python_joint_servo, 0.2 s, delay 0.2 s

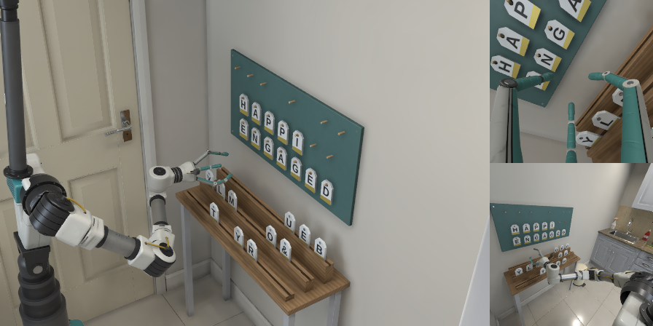R joints 56 15 -72 95 -29 -70 -101, 789 48 237, 99 4 -12, -12 -1 -99, 80, tips 0 -47 199, 40 24 199, -40 23 199. Torso joints 259. Base. Camera -220 -1792 1536, 44 73 -52, 86 -51 1
arm.servo_j([0.979, 0.270, -1.251, 1.666, -0.504, -1.223, -1.762])
arm.gripper.move(0.080)
arm.move_thumb(0.000, -0.047, 0.199)
arm.move_index(0.040, 0.024, 0.199)
arm.move_middle(-0.040, 0.023, 0.199)
torso.move(0.259)
base.move(0.000, 0.000, 0.000)

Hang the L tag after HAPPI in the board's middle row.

arm.servo_j([0.890, 0.164, -1.336, 1.483, -0.670, -1.192, -1.606])
arm.gripper.move(0.081)
arm.move_middle(-0.041, 0.023, 0.199)
